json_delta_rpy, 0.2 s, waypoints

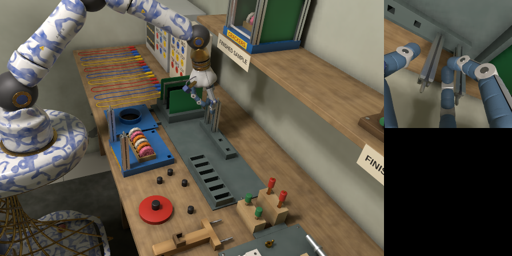R 641 -36 144, 22 0 -98, 0 100 0, 27, tips 0 -49 147, 7 3 146, -7 3 146. Base. Camera 168 -888 737, 36 72 -59, 91 -40 7

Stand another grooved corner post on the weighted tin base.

{"arm": {"position": {"x": 3.1, "y": -0.1, "z": -2.4}, "rotation": {"roll": 0.0, "pitch": -0.1, "yaw": -0.1}, "grip": 0.16, "thumb": {"thumb_x": 0.0, "thumb_y": 2.6, "thumb_z": 0.0}, "index": {"index_x": -1.4, "index_y": 0.1, "index_z": -0.6}, "middle": {"middle_x": 2.8, "middle_y": -0.6, "middle_z": 0.1}}, "base": {"forward": 0.1, "left": -0.1, "turn_left": 0.0}}
